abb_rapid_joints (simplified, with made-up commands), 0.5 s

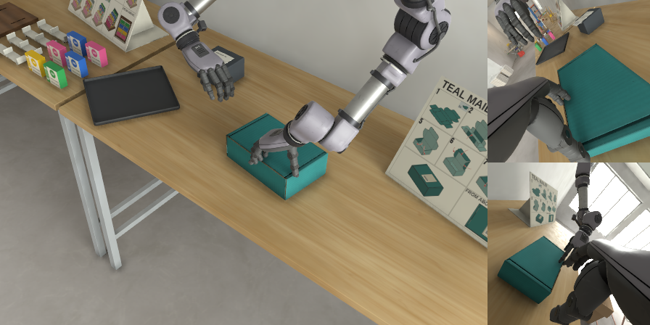R joints -27 24 85 -105 82 56, 154 -205 1013, -5 25 -97, -22 94 25, 78, tips 15 0 124, 25 93 125, 5 93 126, -15 93 122, -38 92 108. L joints -36 -7 81 -136 44 72, 109 36 912, -1 3 -100, -31 95 3, 92, tips 15 7 125, 25 -100 125, 5 -100 125, -16 -100 122, -38 -96 106. Torso joints 788. Base. Camera 757 937 1915, -38 -64 -67, -86 51 0
T_ROB_R: MoveAbsJ [-26.8,24.3,85.3,-104.6,81.7,56.1], v10, fine, tool0;
T_ROB_R: g_MoveTo 77.6;
T_ROB_R: Set_thumb [14.9,0.3,124.1];
T_ROB_R: Set_index [24.7,92.8,125.1];
T_ROB_R: Set_middle [5.0,93.1,125.6];
T_ROB_R: Set_ring [-15.0,93.4,121.5];
T_ROB_R: Set_little [-37.6,92.2,107.9];
T_ROB_L: MoveAbsJ [-36.2,-6.6,80.9,-136.4,44.0,72.0], v10, fine, tool0;
T_ROB_L: g_MoveTo 92.5;
T_ROB_L: Set_thumb [15.0,7.0,124.6];
T_ROB_L: Set_index [25.4,-100.4,124.9];
T_ROB_L: Set_middle [5.0,-100.5,124.8];
T_ROB_L: Set_ring [-15.6,-100.3,121.7];
T_ROB_L: Set_little [-38.3,-95.6,106.4];
Set_torso [787.9];
Set_base [0.0,0.0,0.0];

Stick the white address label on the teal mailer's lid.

T_ROB_R: g_MoveTo 77.2;
T_ROB_R: Set_thumb [15.0,0.3,124.1];
T_ROB_R: Set_ring [-14.5,93.1,121.4];
T_ROB_R: Set_little [-37.6,92.7,107.5];
T_ROB_L: MoveAbsJ [-39.9,0.3,94.2,-134.5,51.9,79.8], v150, fine, tool0;
T_ROB_L: g_MoveTo 91.6;
T_ROB_L: Set_thumb [14.9,6.9,124.6];
T_ROB_L: Set_index [25.4,-99.4,125.9];
T_ROB_L: Set_middle [5.0,-100.2,125.0];
T_ROB_L: Set_ring [-15.9,-100.4,121.7];
T_ROB_L: Set_little [-38.6,-97.6,105.8];
Set_base [0.1,0.0,0.0];
